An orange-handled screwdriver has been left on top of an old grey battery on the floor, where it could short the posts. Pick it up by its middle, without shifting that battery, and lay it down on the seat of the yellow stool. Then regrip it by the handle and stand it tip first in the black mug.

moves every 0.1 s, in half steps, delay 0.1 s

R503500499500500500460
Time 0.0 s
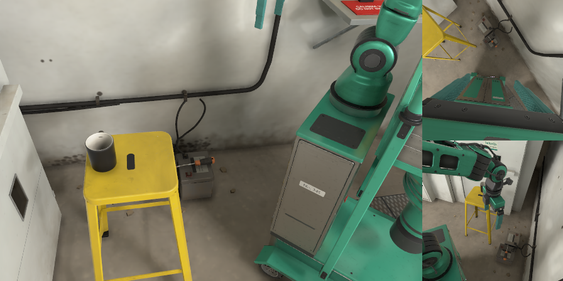C542 R557621532500600500557500582128e642507485

R499510502500500500460
R492530504500500500460
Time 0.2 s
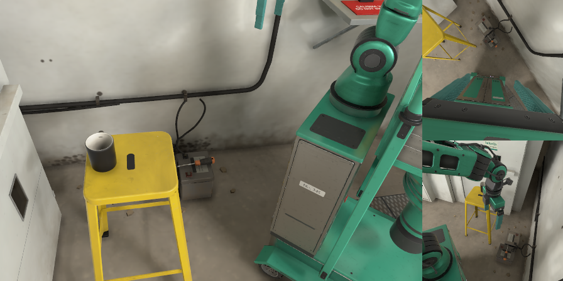C542 R556621532500600500557500582128e641507485

R484552509500498500500
R478568512500496500460
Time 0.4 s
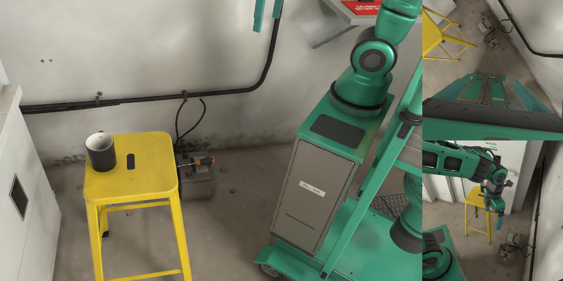C542 R555627533501600500557500582095e637506488

R474582514499494502467
R468596515501492503500
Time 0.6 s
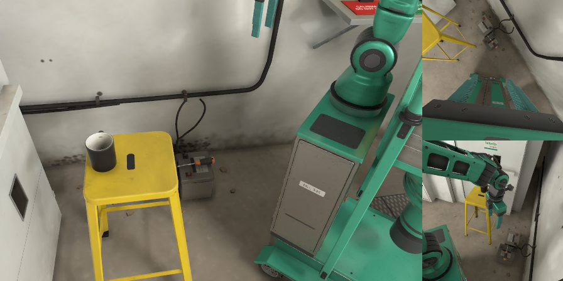C542 R551636534501600499555500584062e629507492

R466600516502488501500
R464604514502484501500
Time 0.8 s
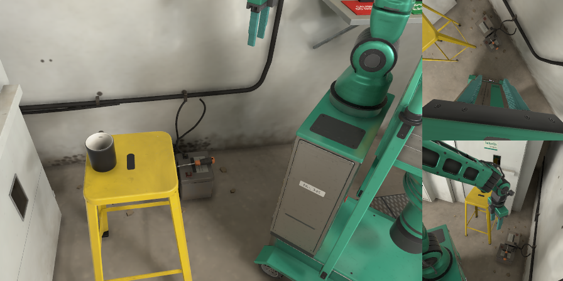C542 R547647536501600500552500586062e619508497

R466602516501482503500
R464602514499480502500
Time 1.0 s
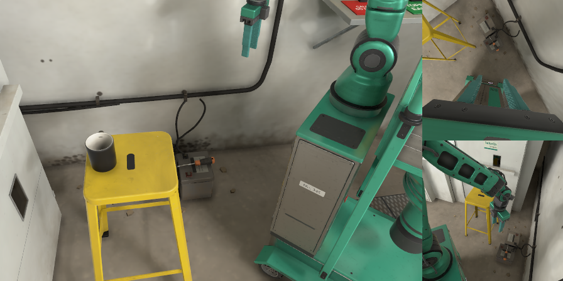C542 R544658538500600500546500589062e608511502

R463600516500480500500
R463602516502480501500
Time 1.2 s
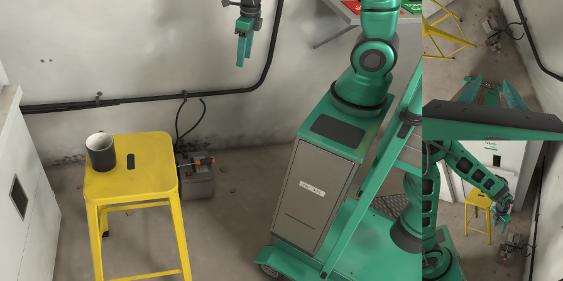C542 R539669539501600499539500592062e597515508

R464602514501480503500
R464600514501480503500
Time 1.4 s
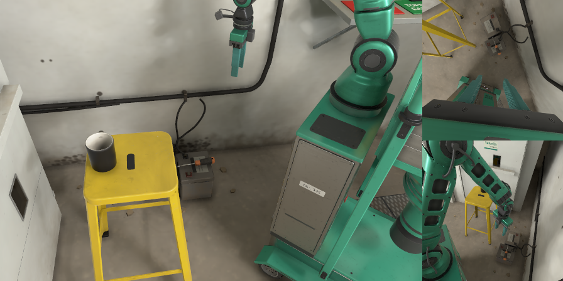C542 R535680541501600500532500595062e586521513

R465600513501480503500
R464600514502480501500
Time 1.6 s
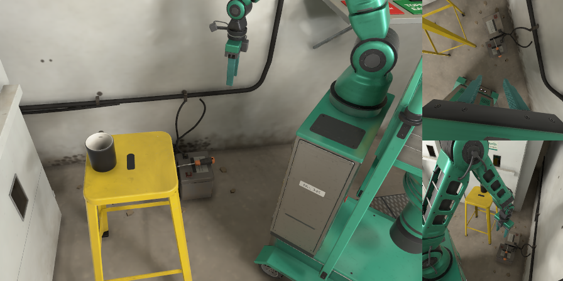C542 R531691542500600500525500597062e576528518

R464602514502480501500
R464602514501482503500
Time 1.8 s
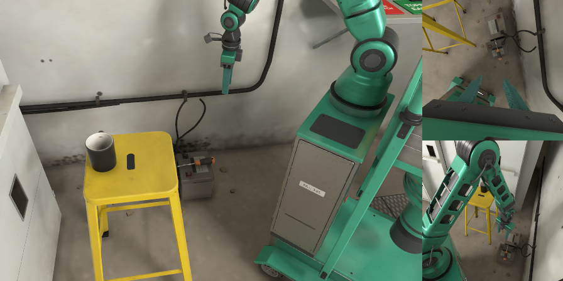C542 R527702544501600500518500598062e566536522

R467602514501482503500
R468602515499480502500
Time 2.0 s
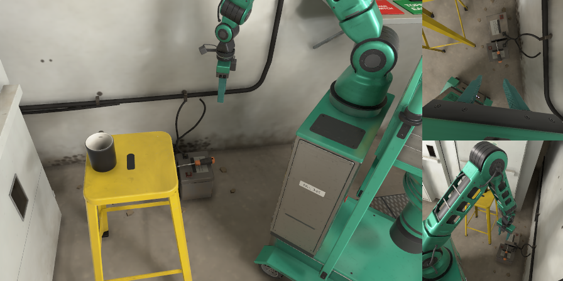C542 R524713545500600500511500599062e558545526

R467604514500480500500
R468604515502480501500
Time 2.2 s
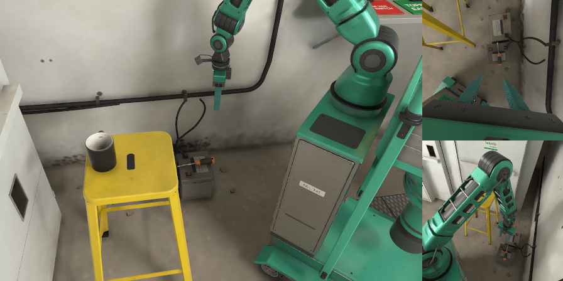C542 R520724547501600499504501600062e551555529

R467604514501480503500
R473602516501482503500
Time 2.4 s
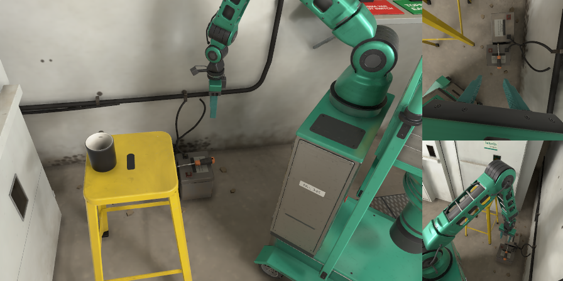C542 R516736548501600499496501600062e545565531

R473606516501482503500
R472604513502482501500
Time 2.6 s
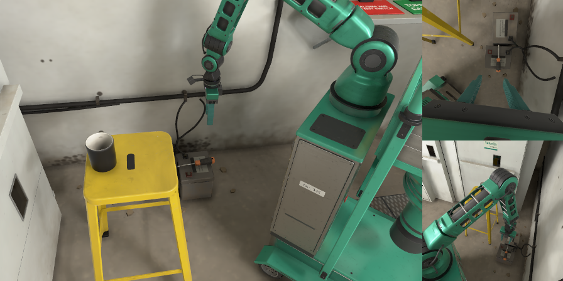C542 R513747550500600500489501599062e540576533

R474606514502484501500
R475606512501486503500
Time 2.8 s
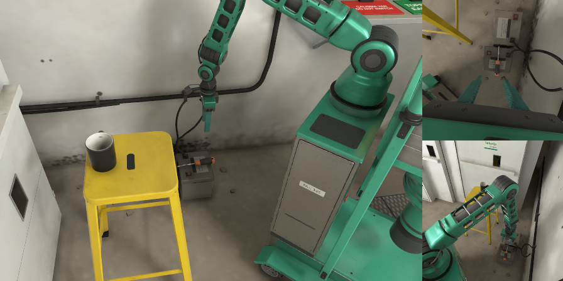C542 R510758551501600500483500599062e536587534

R478608514501490503500
R479606513501494503500
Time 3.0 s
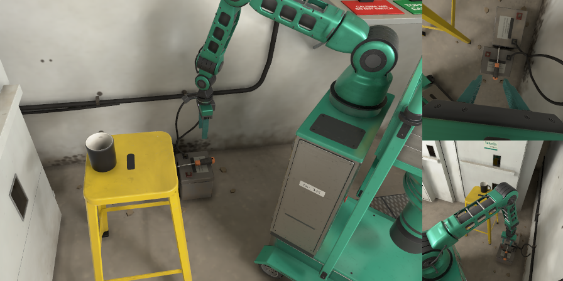C542 R508770553500600500479500598062e533599536

R482604512
R486608514
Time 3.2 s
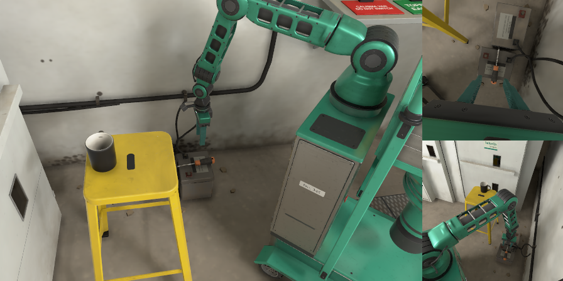C542 R505782554500600500478500598062e532611537

R489596512
R495582511500500500500
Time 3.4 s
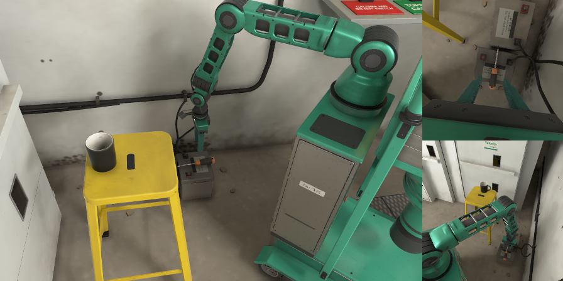C542 R504793555500600500478501598062e532622538

R496560509
R498544506
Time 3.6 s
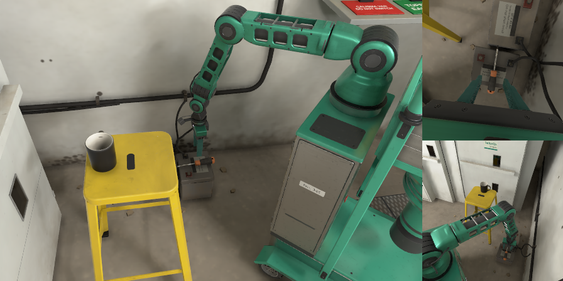C542 R504800556501600499478501598062e532630538

R501526503
R499514502
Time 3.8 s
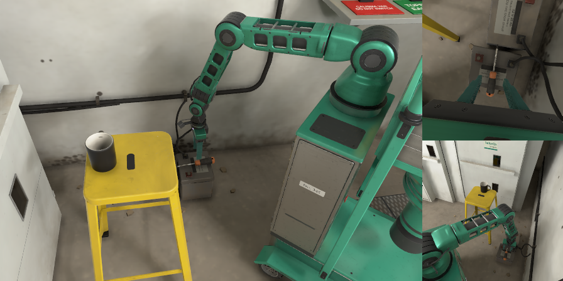C542 R503804557500600499478501598062e533633538

R502506501
hold
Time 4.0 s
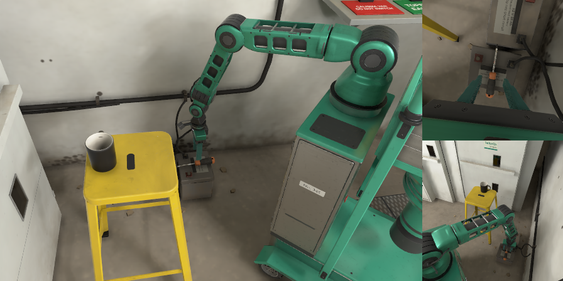C542 R503805557500600499478501598062e533635538

R500498500
hold
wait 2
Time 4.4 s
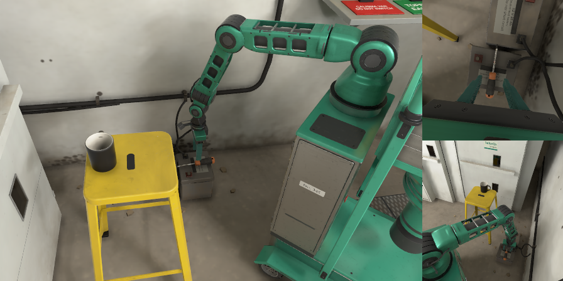C542 R503805557500600500478500598062e533635538

hold
hold
R503496499
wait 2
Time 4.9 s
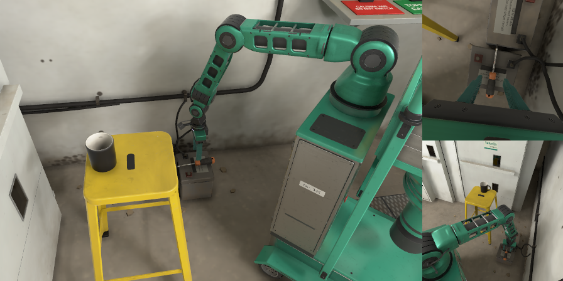C542 R503804557500600500478500598062e533634538

hold
R502518501
R500538500
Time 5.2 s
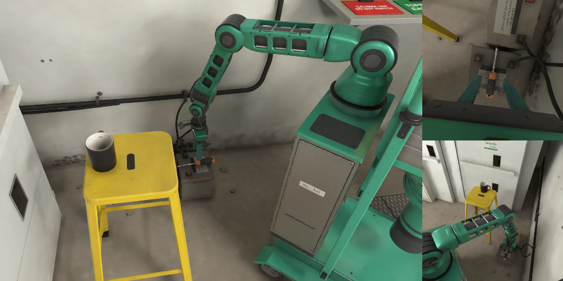C542 R503806557500600500478500598062e533636538

R501554498502500501500
R500558500
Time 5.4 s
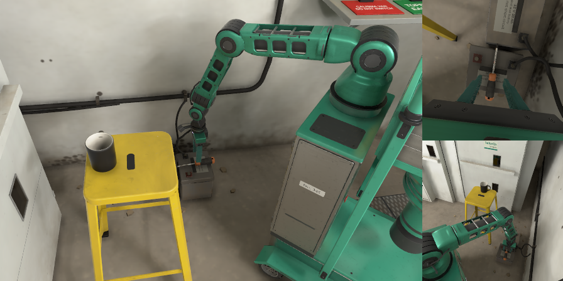C542 R503811557500600500478500598062e534642538

R501554498
R500540500
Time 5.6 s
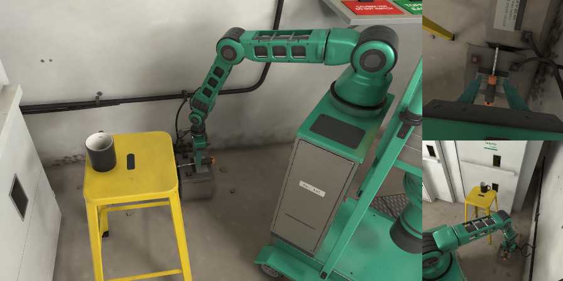C542 R503817557500600500478500598062e535646537

R501526498
R503514499
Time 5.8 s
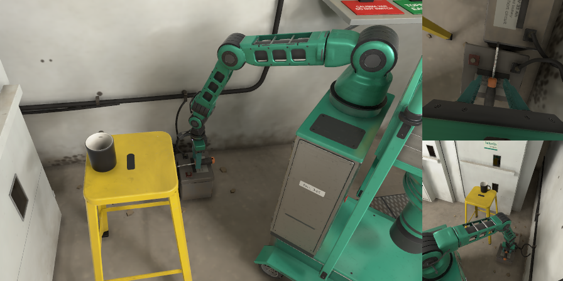C542 R503821557500600500478500598062e536652536

R500504500
hold
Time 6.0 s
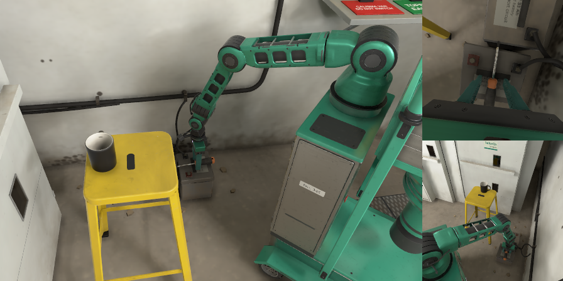C542 R503822557500600500478500598062e536653536

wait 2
R503498499500500500460
R503498499500500500460
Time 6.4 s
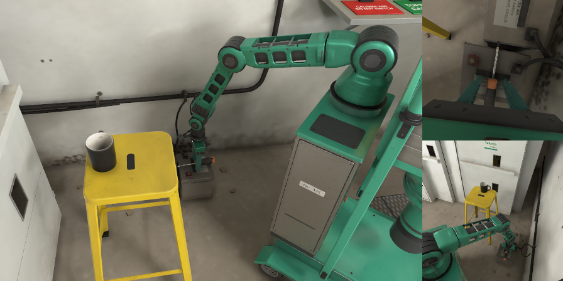C542 R503822557500600500478500598062e536653536

R502498501500500500460
R500498500500500500460
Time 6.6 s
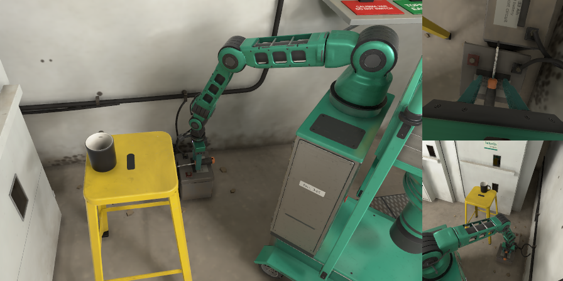C542 R503822557500600500478500598029e536653536

R501498498500500500471
hold
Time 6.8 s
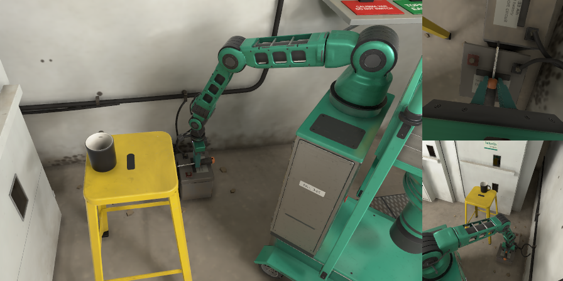C542 R503822557500600500478500598027e536653536

hold
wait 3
R502482497
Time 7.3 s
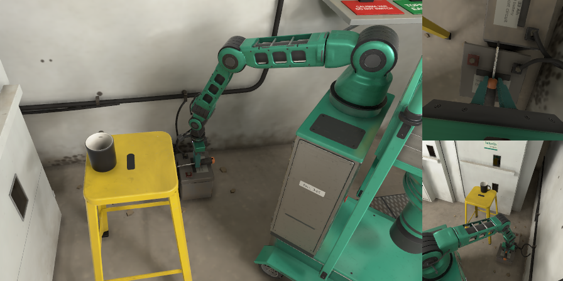C542 R503822557500600500478500598026e536653536

R504464491
R503444485
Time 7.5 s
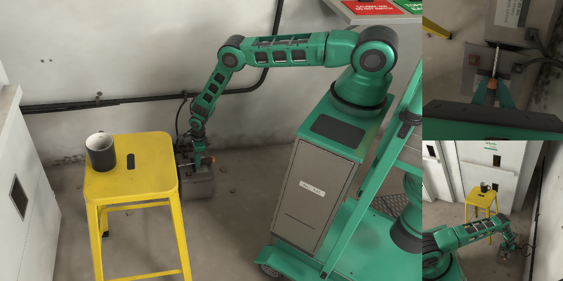C542 R503819556500600501478499598026e535649536

R505430482
R506408477
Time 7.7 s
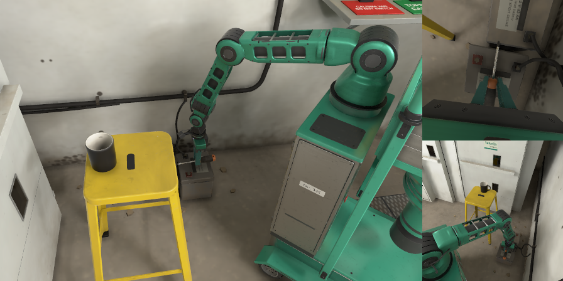C542 R504812554500600501478499598026e533641536

R507396476
R506390473498498499500
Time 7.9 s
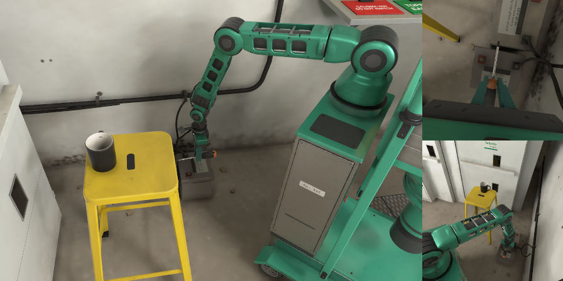C542 R504801552499600501478499598026e531629535

R507390476498494499500
R507390478498490499500
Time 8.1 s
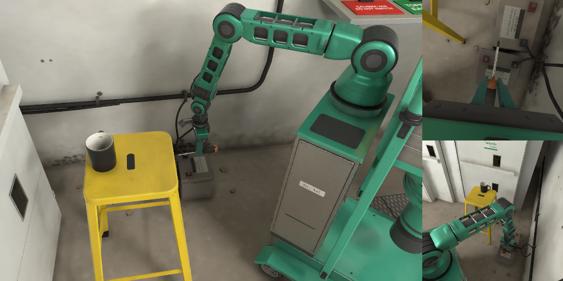C542 R505790549500600500476499597026e530618533

R506386480500486500500
R506390480500480500500
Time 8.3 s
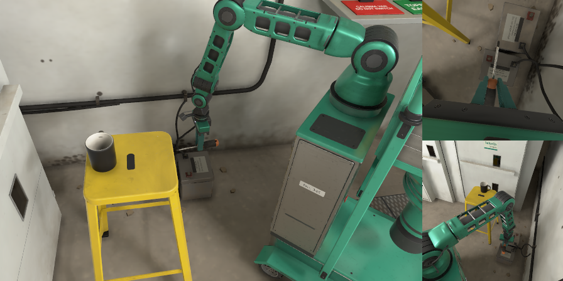C542 R505778547499600500471499596026e530606531

R505388482498474499500
R504388483499468497500
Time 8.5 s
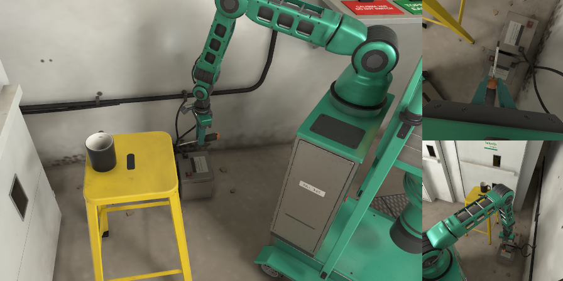C542 R506766545499600500463499593026e531594528

R501388481501466498500
R501390481500466500500
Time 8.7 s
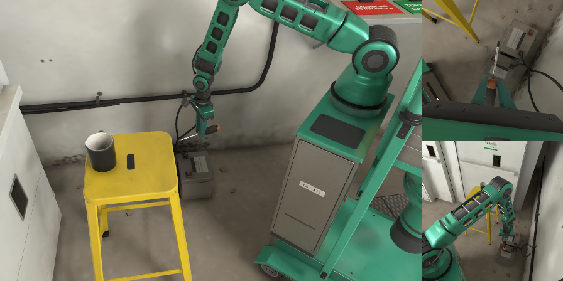C542 R506754543500600501451499587026e533583524

R501390481498464499500
R499390480498464499500
